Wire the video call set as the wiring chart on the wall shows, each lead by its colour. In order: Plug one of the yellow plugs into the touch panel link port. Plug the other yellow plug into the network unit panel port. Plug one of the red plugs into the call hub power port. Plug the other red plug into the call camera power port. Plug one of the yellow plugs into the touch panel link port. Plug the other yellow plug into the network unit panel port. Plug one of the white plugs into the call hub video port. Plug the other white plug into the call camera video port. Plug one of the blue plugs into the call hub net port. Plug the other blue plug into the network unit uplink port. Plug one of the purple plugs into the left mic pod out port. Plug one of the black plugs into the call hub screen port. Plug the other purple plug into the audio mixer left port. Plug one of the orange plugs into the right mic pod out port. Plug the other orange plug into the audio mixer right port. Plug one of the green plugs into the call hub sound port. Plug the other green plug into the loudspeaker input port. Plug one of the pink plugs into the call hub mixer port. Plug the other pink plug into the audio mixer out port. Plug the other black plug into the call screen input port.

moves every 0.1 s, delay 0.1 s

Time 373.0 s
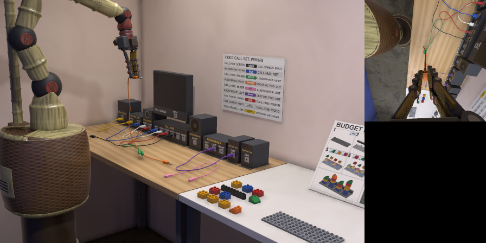C511 R441546790516598489559500581013e351452735

R500438506500487500500
R499443503500493501500
R500447501500497500500
R501449499
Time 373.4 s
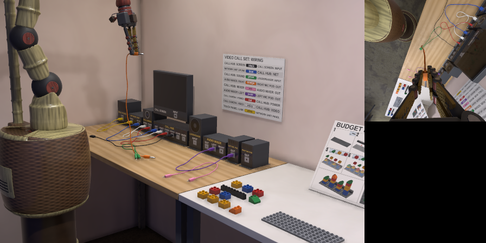C511 R441519794518598492541500591013e348450733

R500449499
R499451499
R499454498
R500464498
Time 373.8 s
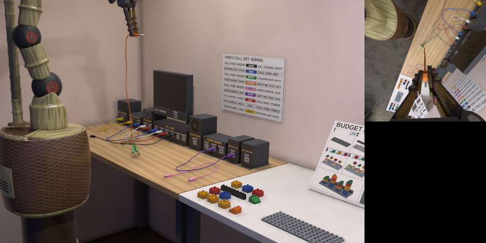C511 R441498794519598492540499592013e349448734

R500474498
R500486498
hold
hold
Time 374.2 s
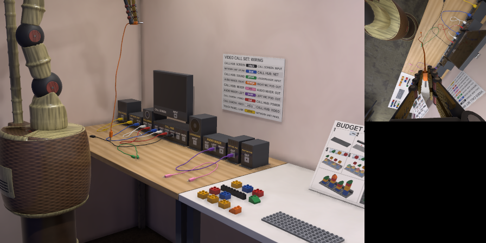C511 R441486794518598492540500592013e351447735

R500499499
hold
R501499498
hold
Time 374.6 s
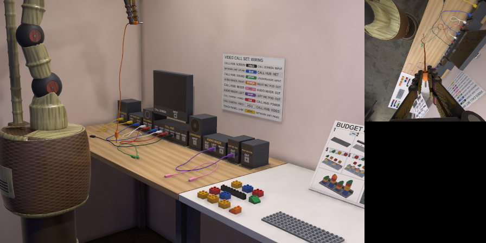C511 R441486794519598492540500592013e351447735

hold
R500499498
hold
hold
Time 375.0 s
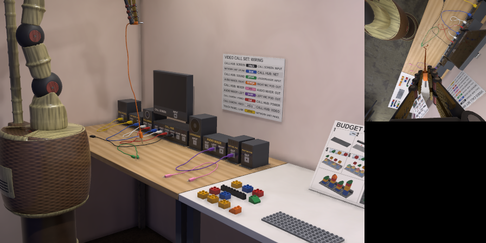C511 R442486794519598492540500592013e351447736

hold
hold
hold
hold
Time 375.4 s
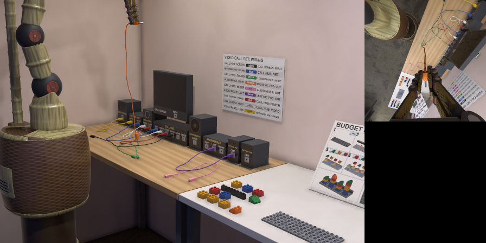C511 R442487794519598492540500592013e351447736

hold
hold
hold
hold
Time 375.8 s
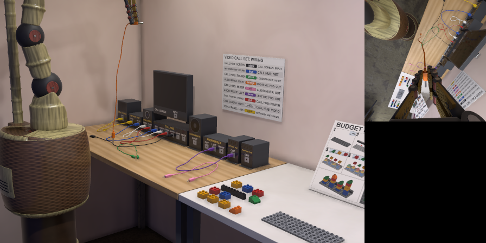C511 R442487794519598492540500592013e351447736

hold
hold
hold
hold
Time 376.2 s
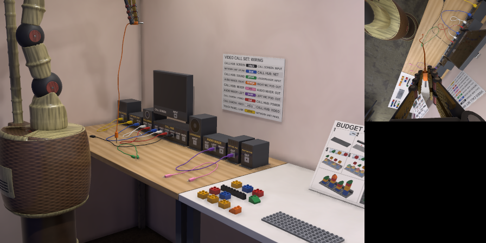C511 R442487794519598492540500592013e351447736

hold
hold
hold
hold
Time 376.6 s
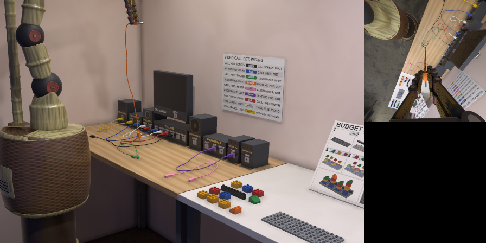C511 R442487794519598492540500592013e351447736

hold
hold
hold
hold
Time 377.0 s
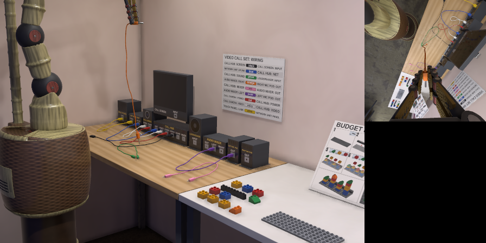C511 R442487794519598492540500592013e351447736

hold
hold
hold
hold
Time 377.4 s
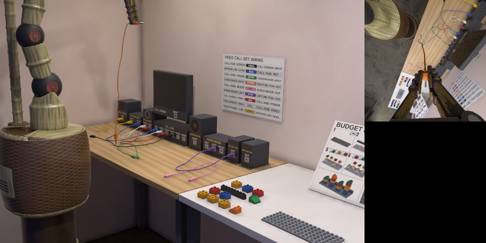C511 R442487794519598492540500592013e351447736

hold
hold
hold
hold
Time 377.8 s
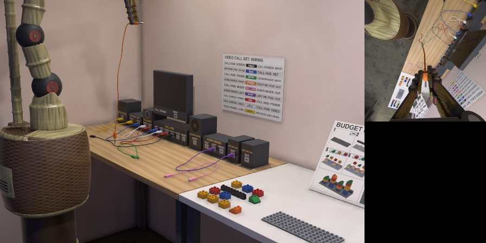C511 R442487794519598492540500592013e351447736

hold
hold
hold
hold
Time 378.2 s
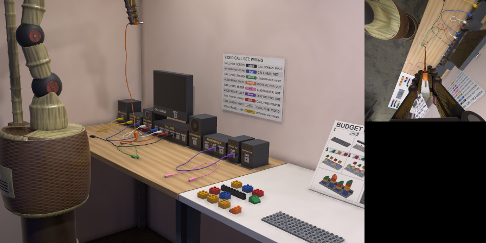C511 R442487794519598492540500592013e351447736

hold
hold
hold
hold
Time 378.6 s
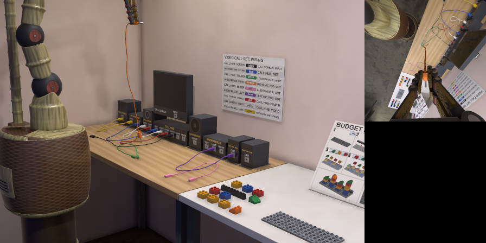C511 R442487794519598492540500592013e351447736

hold
hold
R502504494500499500500
R506509489
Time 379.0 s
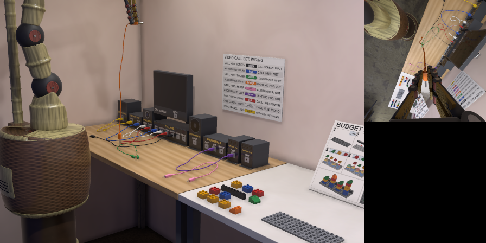C511 R442487794519598492540500592013e351447736

R510506482500498500500
R514501476500497500500
R517498472500496500500
R518498470500496500500
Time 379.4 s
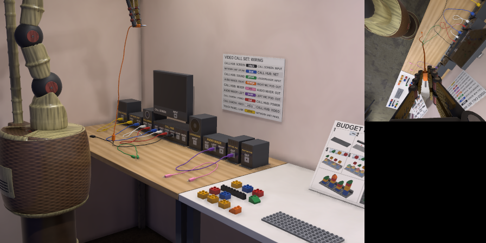C511 R446489788518598493537500593013e350447735

R518498470499497499500
R518499470499497499500
R518499470499496499500
R518498469499496500500
